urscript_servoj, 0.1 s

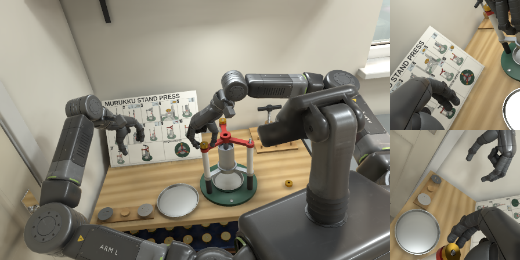R joints 116 20 -86 92 101 -63 10, 485 65 247, 0 -1 -100, 43 90 -1, 33, tips 15 23 125, 24 70 126, 6 71 125, -10 41 64, -22 40 57. L joints 111 54 -78 79 108 -79 -22, 567 287 271, 0 0 -100, -65 76 0, 59, tips 15 -10 124, 24 -84 125, 7 -84 125, -10 -41 66, -21 -39 60. Torso joints 199. Base. Camera -173 287 794, 78 -23 -58, -36 -93 -11
servoj([2.0202, 0.3492, -1.5036, 1.5992, 1.7659, -1.0986, 0.1721]) # right
rq_move(168) # right
set_thumb([0.015, 0.023, 0.125]) # right
set_index([0.024, 0.070, 0.126]) # right
set_middle([0.006, 0.071, 0.125]) # right
set_ring([-0.010, 0.041, 0.064]) # right
set_little([-0.022, 0.040, 0.057]) # right
servoj([1.9453, 0.9476, -1.3651, 1.3706, 1.8812, -1.3841, -0.3838]) # left
rq_move(97) # left
set_thumb([0.015, -0.010, 0.124]) # left
set_index([0.024, -0.084, 0.125]) # left
set_middle([0.007, -0.084, 0.125]) # left
set_ring([-0.010, -0.041, 0.066]) # left
set_little([-0.021, -0.039, 0.060]) # left
set_torso([0.199])
set_base([0.000, 0.000, 0.0000])

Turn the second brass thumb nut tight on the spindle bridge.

servoj([1.9009, 0.2827, -1.3673, 1.3942, 1.9767, -1.2695, -0.4351]) # right
set_index([0.023, 0.070, 0.126]) # right
set_ring([-0.010, 0.040, 0.065]) # right
set_little([-0.022, 0.040, 0.058]) # right
servoj([1.9451, 0.9483, -1.3650, 1.3702, 1.8818, -1.3844, -0.3846]) # left
rq_move(98) # left
set_thumb([0.015, -0.009, 0.124]) # left
set_base([0.000, 0.000, -0.0002])
